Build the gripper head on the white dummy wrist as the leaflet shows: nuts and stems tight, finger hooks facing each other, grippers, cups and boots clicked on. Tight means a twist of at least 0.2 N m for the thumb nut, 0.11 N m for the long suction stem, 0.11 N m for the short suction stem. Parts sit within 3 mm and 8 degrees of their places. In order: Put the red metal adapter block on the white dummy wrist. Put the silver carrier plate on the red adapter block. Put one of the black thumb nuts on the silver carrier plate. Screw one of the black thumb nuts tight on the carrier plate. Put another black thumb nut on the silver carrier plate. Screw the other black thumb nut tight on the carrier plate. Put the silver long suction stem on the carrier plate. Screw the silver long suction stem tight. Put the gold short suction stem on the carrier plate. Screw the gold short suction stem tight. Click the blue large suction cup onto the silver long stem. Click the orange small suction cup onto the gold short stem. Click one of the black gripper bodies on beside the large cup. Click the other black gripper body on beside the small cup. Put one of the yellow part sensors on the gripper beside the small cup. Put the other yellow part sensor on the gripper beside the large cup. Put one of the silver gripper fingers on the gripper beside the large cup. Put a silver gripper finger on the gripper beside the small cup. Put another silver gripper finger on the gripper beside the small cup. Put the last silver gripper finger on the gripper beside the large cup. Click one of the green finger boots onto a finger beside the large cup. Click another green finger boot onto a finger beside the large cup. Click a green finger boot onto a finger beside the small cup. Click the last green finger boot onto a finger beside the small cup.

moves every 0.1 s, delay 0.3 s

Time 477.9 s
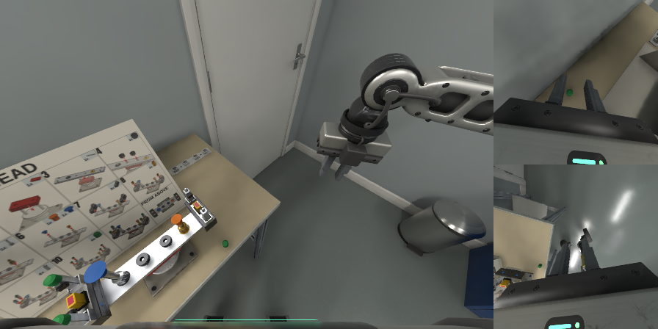C548 R549580313500600500596500473024e614530280 L342608309516569570598500478034e370529224 E500549

Le499493506
Le499492508
Le500493507
Le500494506
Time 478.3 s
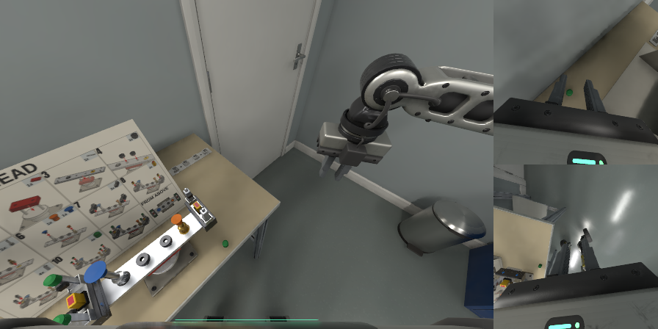C548 R549580313500600500596500473024e614530280 L342608309516569570598500478034e369526226 E500549

Le499494507
hold
Le500495507
Le500493509
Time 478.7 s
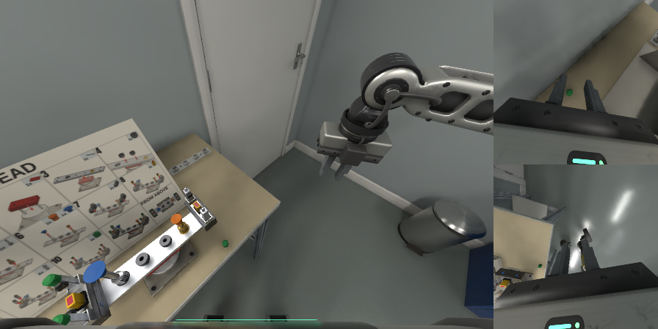C548 R550580313500600500596500473024e614530280 L342608309516569570598500478034e369522229 E500549

hold
Le500495507
Le500494510
Le501493510
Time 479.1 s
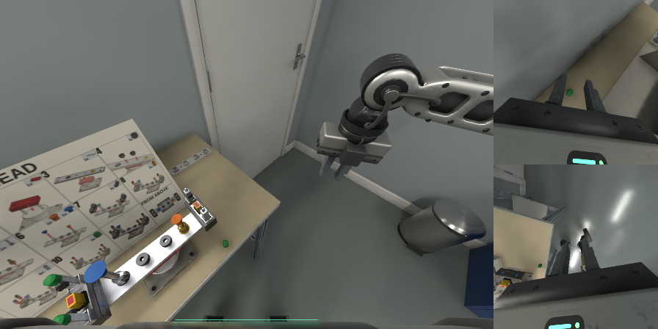C548 R549580313500600500596500473024e614530280 L342608309516569570598500478034e369520233 E500549

hold
hold
hold
L499512499
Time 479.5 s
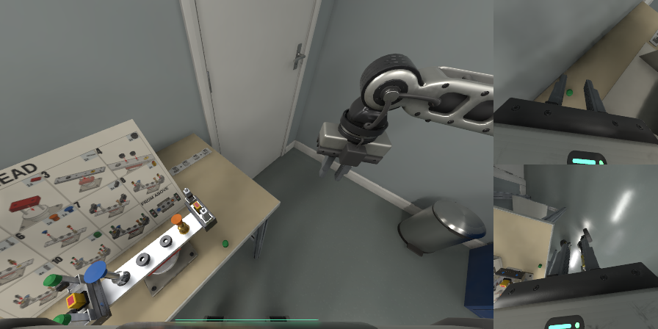C548 R549580313500600500596500473024e614530280 L341608309516569570598500478034e369518236 E500549

L498524498
L498531497
L498530497
L499525498
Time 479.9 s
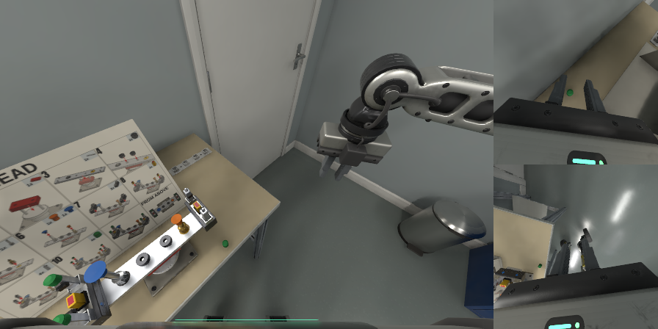C548 R549580313500600500596500473024e613530280 L341609309516569570598500478034e369519237 E500549

L499519499500499500500
L499511500
L500504500
hold
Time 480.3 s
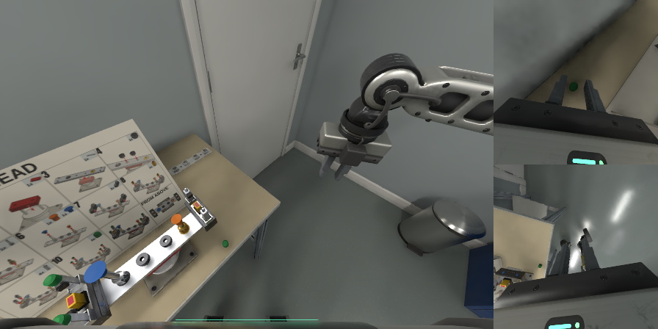C548 R549580313500600500596500473024e614530280 L341622308516569570598500478034e369530239 E500549

L500500500500500500466
hold
L500500500
hold
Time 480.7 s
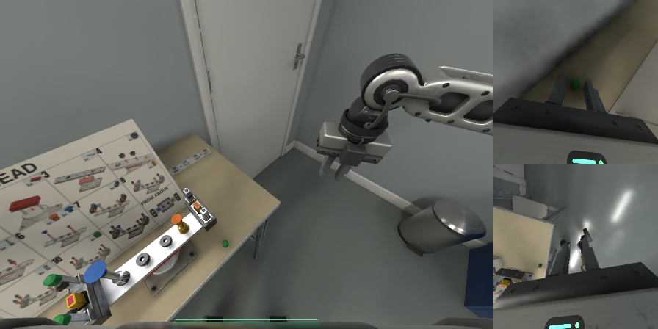C548 R549580313500600500596500473024e614530280 L340625308515569571598500479034e369532239 E500549

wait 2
L501490500
L502479501
L501474502
L502475502
